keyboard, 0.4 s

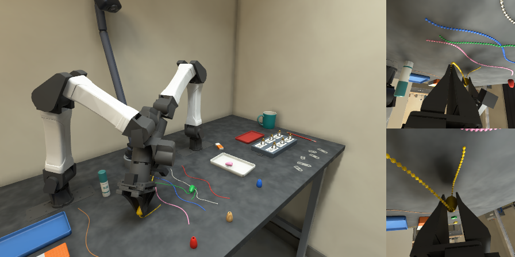R -164 448 488, -13 87 -48, 95 -2 -31, 19. L -160 424 655, -26 81 -53, 88 -3 -48, 3. Camera 476, -1 36 93, 100 2 0

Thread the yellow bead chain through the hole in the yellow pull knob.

R> a4 f11 s7 k3 e1 j1 z15 L> a6 f36 w3 i5 e3 l1 z15
